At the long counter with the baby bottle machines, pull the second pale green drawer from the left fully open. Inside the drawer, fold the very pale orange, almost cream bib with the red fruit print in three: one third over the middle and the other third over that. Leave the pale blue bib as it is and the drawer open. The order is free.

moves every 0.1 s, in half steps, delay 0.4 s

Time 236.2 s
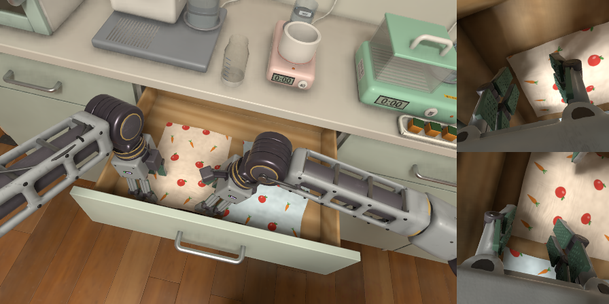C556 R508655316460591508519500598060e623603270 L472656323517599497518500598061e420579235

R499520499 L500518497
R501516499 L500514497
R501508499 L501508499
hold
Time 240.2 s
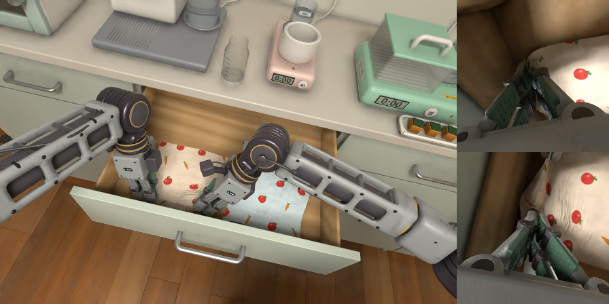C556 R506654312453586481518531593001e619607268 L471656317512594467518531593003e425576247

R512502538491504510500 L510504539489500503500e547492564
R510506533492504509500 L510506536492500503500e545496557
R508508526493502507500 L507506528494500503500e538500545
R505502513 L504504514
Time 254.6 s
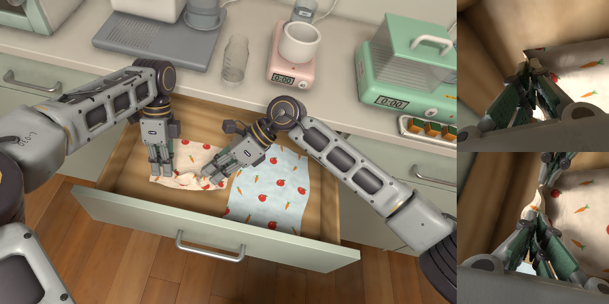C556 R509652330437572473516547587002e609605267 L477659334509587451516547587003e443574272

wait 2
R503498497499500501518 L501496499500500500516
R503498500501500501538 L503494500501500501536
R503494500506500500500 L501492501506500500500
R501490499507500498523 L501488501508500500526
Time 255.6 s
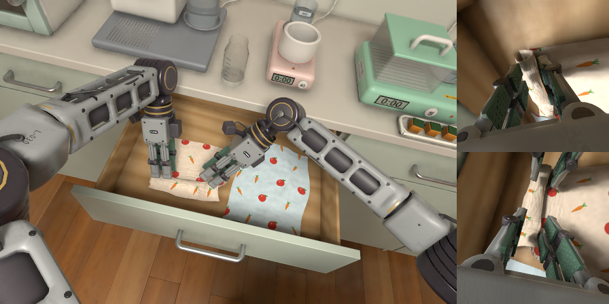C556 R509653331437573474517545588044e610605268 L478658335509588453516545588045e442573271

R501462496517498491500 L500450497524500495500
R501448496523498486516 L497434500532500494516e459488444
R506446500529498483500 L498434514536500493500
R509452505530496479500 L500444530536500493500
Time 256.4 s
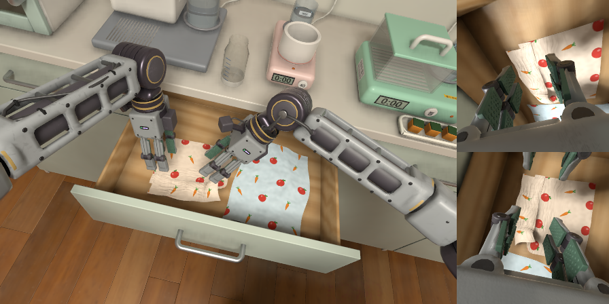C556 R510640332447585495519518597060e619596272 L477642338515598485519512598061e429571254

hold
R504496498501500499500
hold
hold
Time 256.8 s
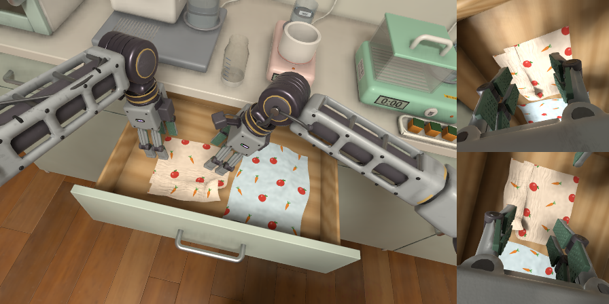C556 R512637335462592506519501598060e615589272 L477639342517598497519500598061e428571252

R498504487501498501460 L502506491502500504480
R496516475501494501460 L503516481502500507500
R494530456500488503460 L505530467503500511500
R492542444499484504460e515542495 L505544456504500517500
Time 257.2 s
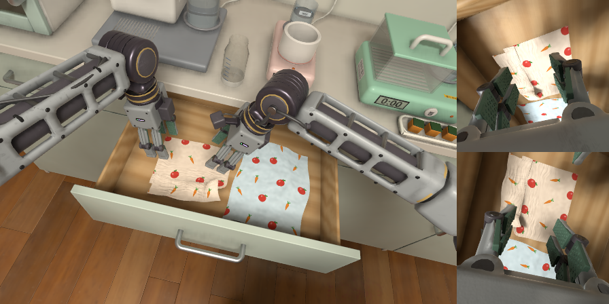C556 R512637335463593507519500598060e615589272 L477638342517598496519500598061e428571252

R490550445500484506468 L505554450504500520500
R494554456500488503500 L506556454504500517500
R499554475 L504556471502500510500
R501552490500498500500 L502554486
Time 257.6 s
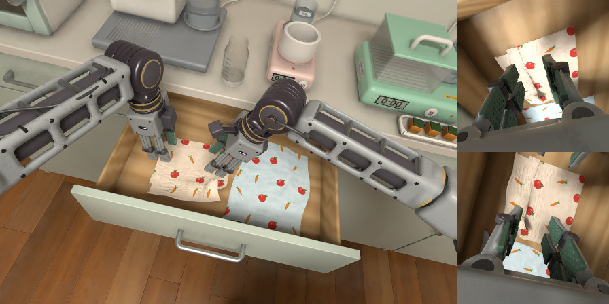C556 R511642329461592505512500599022e619594272 L478644338510599498519500598041e426573249

R501542499 L501544496
R501530499 L503530497e508496512
R503522497 L503518497
R503516497 L500512497501500501500
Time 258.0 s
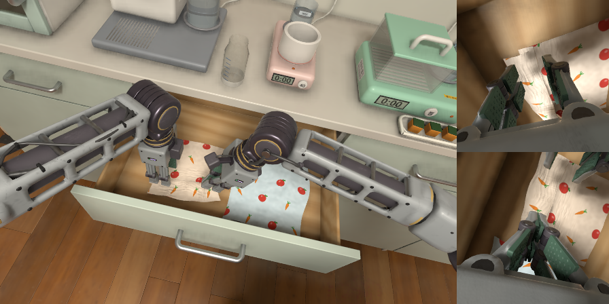C556 R509654322460591502506500600000e621601271 L478657330500600500519500598041e425576248

R501508499 L500508497
hold
hold
R500504494 L499508499500500500513
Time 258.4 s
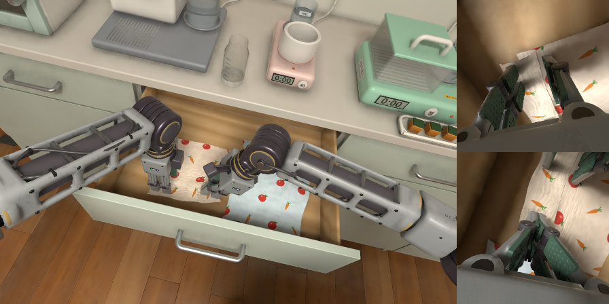C556 R509661322460591502505500600000e620604270 L479663330500600500519500598041e426575249

R499504489499504501500 L499510501500500500527
R498504482499506501500 L499510501
R498506479500506500500 L500510500500500500524
R496506475500508500500 L499510501
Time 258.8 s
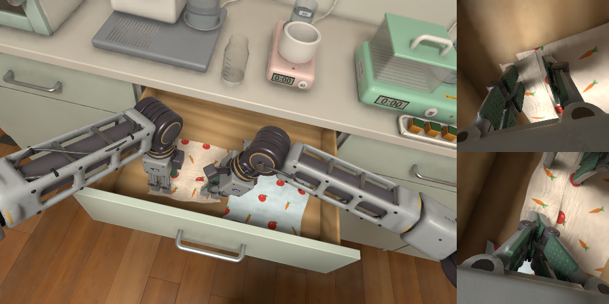C556 R509661322460591502505500600000e620604270 L479663330500600500519500598041e426575250

R496506475500508500500 L499510501503500500518
R496506475499508501500 L499510501
R496506475497508500500 L499512501500500500519
R497506476497508500500 L500514503
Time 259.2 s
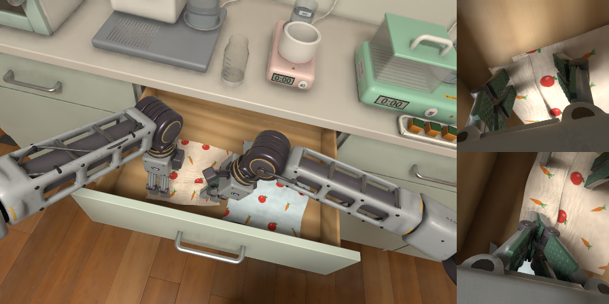C556 R509661319459591504509499600000e622604270 L479665331500600499519501598082e427575251

R498506479500508500500 L500512503
R499506483
R499506489497502500500
R500506492497502500500
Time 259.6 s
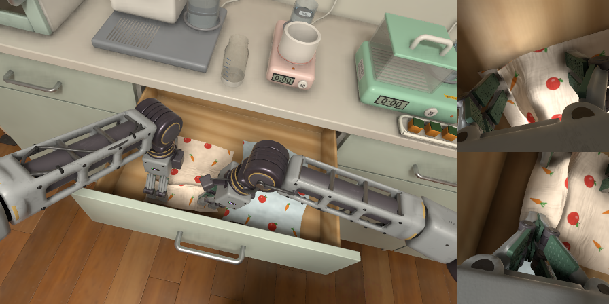C556 R507661314460591507515499599000e623604270 L478667332500600500519500598109e428575252

hold
hold
hold
L500502500496500502500
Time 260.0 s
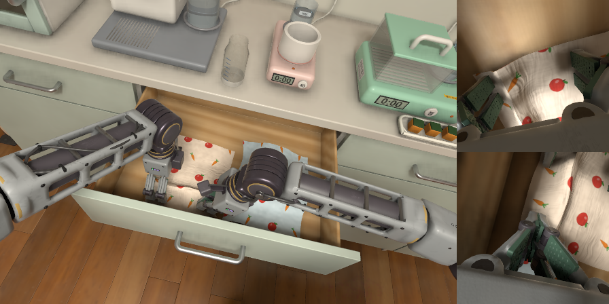C556 R507661312460591508518500598000e624604270 L478668332500600500519500598109e428575252

L500500503490500502500
L500502508493498502497
L502502515
L504502520496496502500
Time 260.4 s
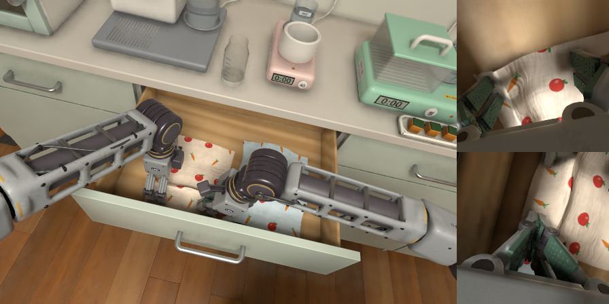C556 R507661312460591508519499598000e624604270 L478668332500600499519501598109e428575253

L505502524
L505502521499498501500
L502500510500498500500
hold
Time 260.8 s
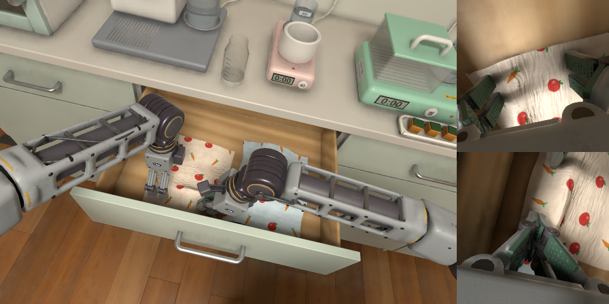C556 R507661312460591508519499598000e624604270 L479667335499600496518504598105e431575257

hold
R501498499500500500500 L501496499
hold
L501498499
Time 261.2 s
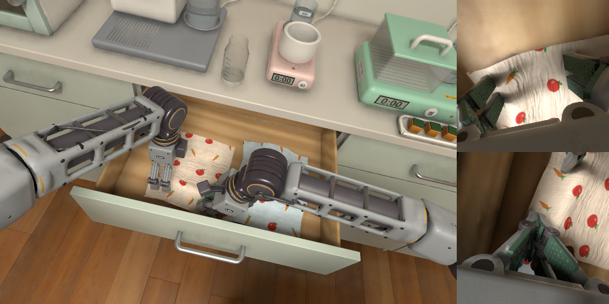C556 R507661312460591508519499598000e624604270 L479667339499600495516505599105e432574259

hold
hold
R500488497 L501490499
R500478497 L501480499
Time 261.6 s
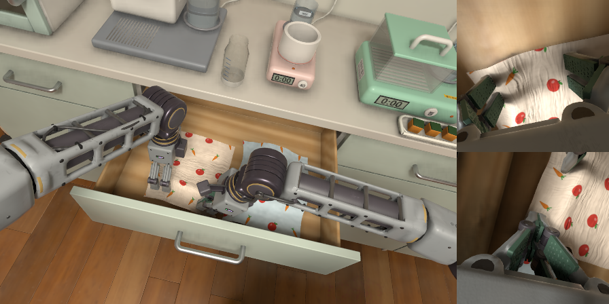C556 R507661312460591508519499598000e624604270 L479667339499600495516505599105e432574259

R501466501 L501468499500500500503
R503462503500500500540 L501460496500500500460
R503470506500500497540 L500464492501502499460
R503484508498500493540 L498474485501502496460
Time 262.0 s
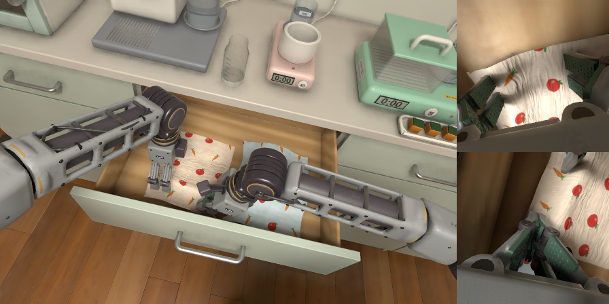C556 R507660312460591508519500598000e624603270 L479667339499600495516505599105e432574259

R505492515499500489540 L493474472501504490467
R505490518498500487536 L490470461502504486500
R506490514498500487500 L486478453502502483500
R506492511498500490500 L486488453499500483500
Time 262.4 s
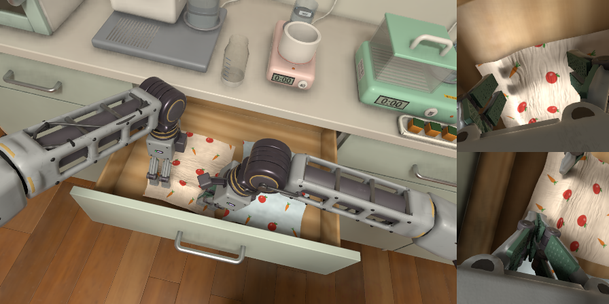C556 R507654313462592508519500598015e623600271 L479660338500600496517504598084e430574255

R503494506 L490496461499500486500
L494498473500500492500
L498498487498500496500
hold
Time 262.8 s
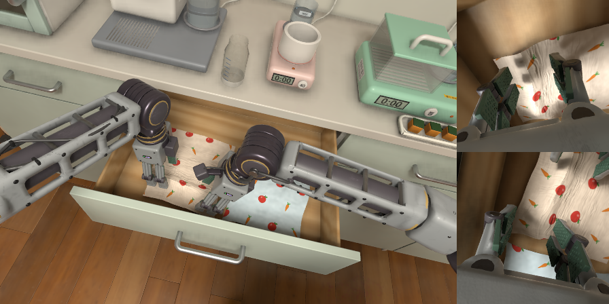C556 R508653317470595506518500598060e617597271 L476656329511599497519501598060e423577242

L501496499
hold
R501498496 L501498496
R495506493 L500504494
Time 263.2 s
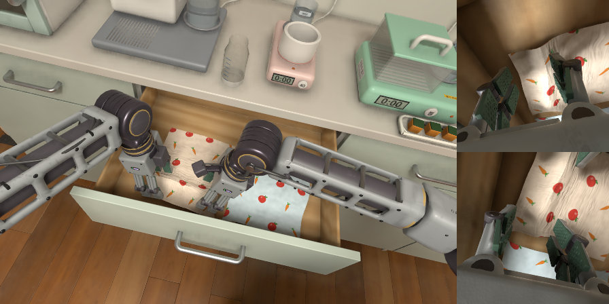C556 R508652317471596506519500598060e617596271 L475656325517598496519500598060e422578238

R490514491 L500512492
R485520489497500500500 L500516492
R487522491 L500518494
R493522493 L500518497
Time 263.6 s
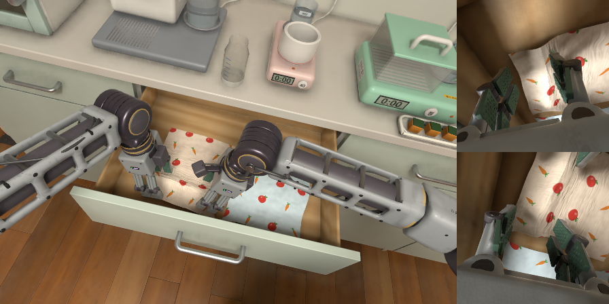C556 R508653317471596506519500598060e616597271 L475656325517598496519501598060e421579238

R498522496 L501518499
R503520497 L501516499
R503516497 L501512499
R501508499 L501506499
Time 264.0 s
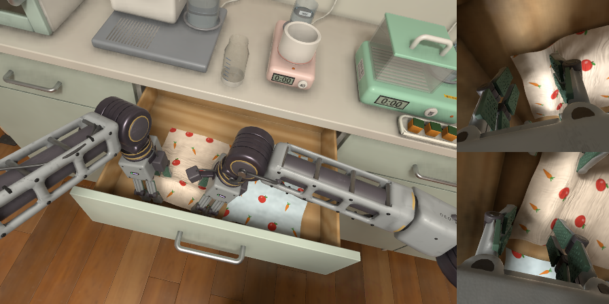C556 R505658316471596504519501598060e613599270 L475660324517598496519501598060e422579238

hold
L500506497499500499500
hold
hold
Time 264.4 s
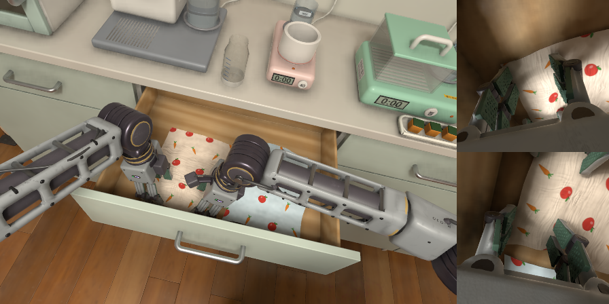C556 R505662315471596505518501598060e613600270 L475663324517599496519500598060e422579239

R503506497499500501490 L501504493500500500490
R503504497500500500490 L501504493501500499490
R504504496500500500490 L501502490501500499490
R504506496500500500490 L501504490500500500490
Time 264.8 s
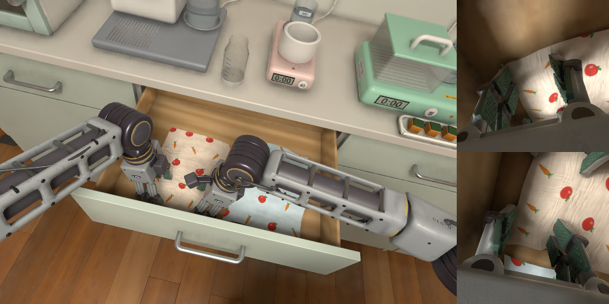C556 R505662315471596505518500598060e612600269 L475663324517599496519501598061e422579239

R506506497499502501490 L501504490499500499490
R504506498499500501490 L501504490499500499490
R504506498500500500490 L501504490499500499490
R504506498501500499490 L501506490499500499490
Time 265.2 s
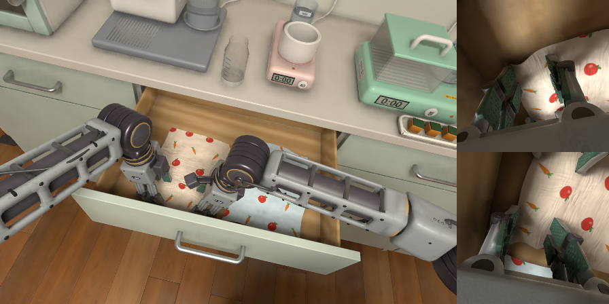C556 R505661315472596506518500598048e613600270 L475663323516599497519500598048e421579238

R506508500503500500490 L501506490499500499490
R506508500501500501490 L501506490500500500490
R507508501500500500490 L501506490500500500490
R506508500501500499490 L500504492499500499493
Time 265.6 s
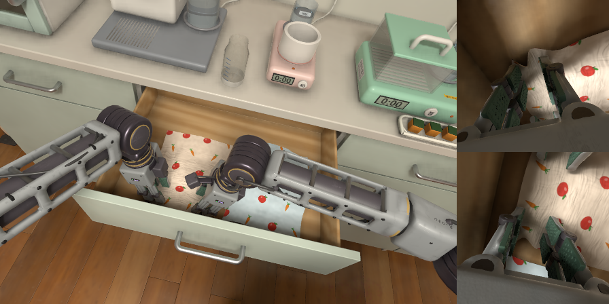C556 R505661315471596505519501598030e613600270 L475662322516599497519500598029e421580237

R506506497501500499493 L498502493499500499494
R504502496500500500494 L497500494
R504500496 L498498493
R503498494 L497496492
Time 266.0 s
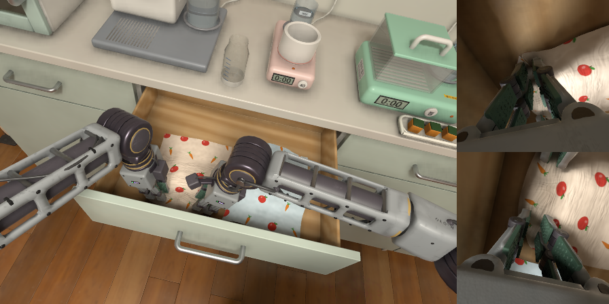C556 R505661315471595505518501598011e614600270 L475663320516599497519500598009e421580236

R503496494
hold
L500496497
hold
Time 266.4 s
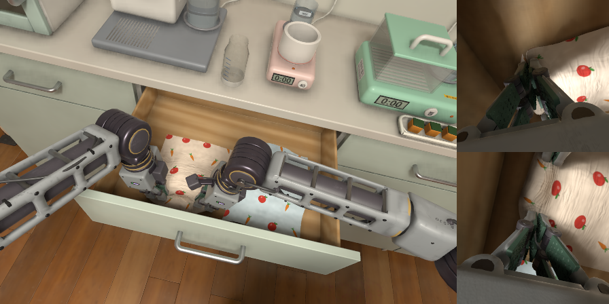C556 R505661314471595505518500598002e614600270 L475663320517598496519500598003e420580235

hold
R504494493492500500500 L498492493492500503500
R503490484482502502500 L495490487480500504500
R502486480473502506500 L494486483471500506500
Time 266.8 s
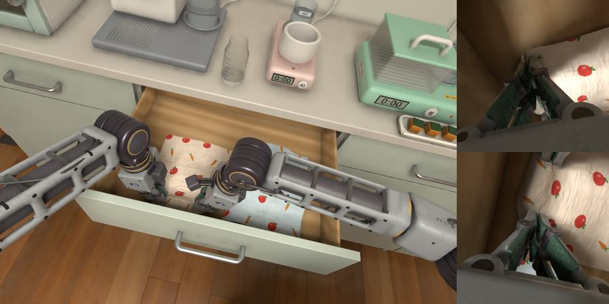C556 R505661314471595505518500598002e615600270 L475663319517598496519500598003e420580234

R502484477468500509500 L491482481466500507500
R502478477465500509500e487510494 L489476479466500507500e519482547
R503472479466500507500e477510493 L491472481468500509500
R503470484471500506500 L492466485468500509500
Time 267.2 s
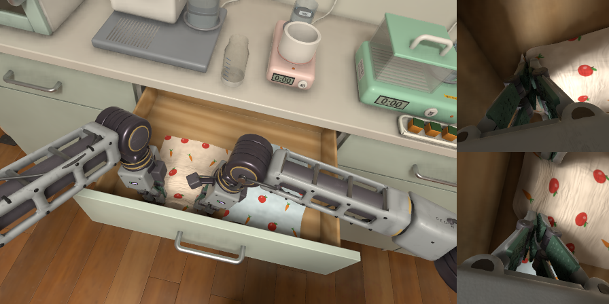C556 R505660312469595497519509598002e614601269 L474662317515598487519510598003e422579239

R502468489473500506500 L497466489472500507500
R506472497479500502500 L498472496479500505500
R503474500487500502495 L500474503486500504500
R501482501 L503484503
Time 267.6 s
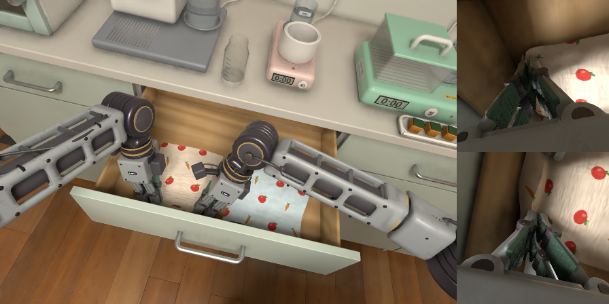C556 R505656308463589474518534592002e612604268 L472657314511592464518534592003e426575248

L503492500
R500496497500500500500
hold
R503498497
